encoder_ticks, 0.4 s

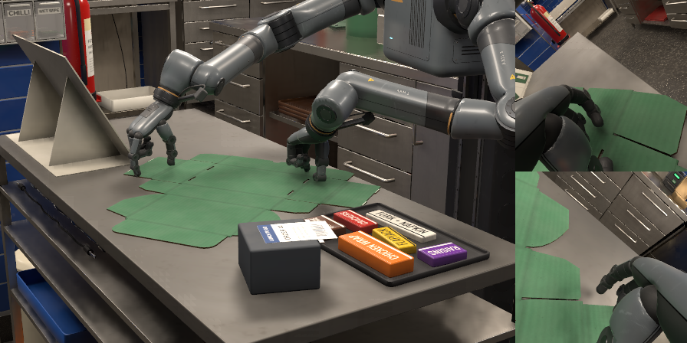R joints 64 21 -66 59 47 -55 41, 730 -20 867, -8 -2 -100, 97 24 -8, 47, tips 17 3 123, 27 89 124, 6 44 75, -13 40 67. L joints 5 51 -28 128 71 -65 -36, 414 117 848, 1 -7 -100, -17 98 -8, 24, tips 17 -19 108, 26 -74 109, 6 -44 75, -13 -40 67. Torso joints 668. Base. Camera 1049 1726 1404, -29 -91 -30, -95 31 -1
2780,2290,1301,2714,2584,1419,2519,47,17,3,123,27,89,124,6,44,75,-13,40,67,2108,2631,1731,3507,2852,1314,1639,24,17,-19,108,26,-74,109,6,-44,75,-13,-40,67,668,0,0,2048

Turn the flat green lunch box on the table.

2779,2287,1300,2708,2583,1422,2518,47,17,3,123,27,89,124,6,44,75,-13,41,67,2106,2630,1729,3505,2850,1316,1636,24,17,-19,108,26,-74,109,6,-44,75,-13,-40,67,668,0,0,2048
